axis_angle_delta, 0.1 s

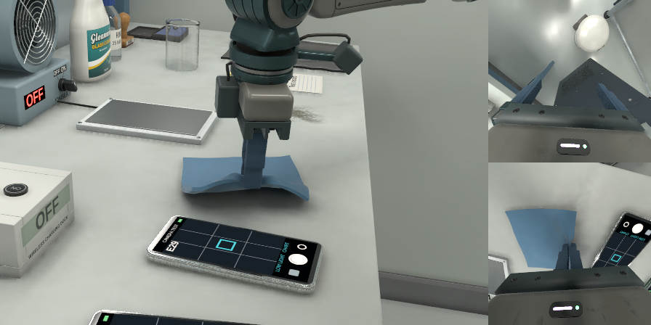R 415 -581 40, -4 -8 -100, 45 89 -9, 4. L 724 239 95, 0 0 -100, 0 100 0, 110. Camera 771 -126 314, -55 -73 -41, -81 58 7

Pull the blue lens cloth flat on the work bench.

right position: 0.1 0.2 0.7; rotation: 1.00 -0.01 0.06 0.2; gripper: 0.0
left position: 0.0 0.0 0.0; rotation: -0.53 -0.85 -0.07 0.1
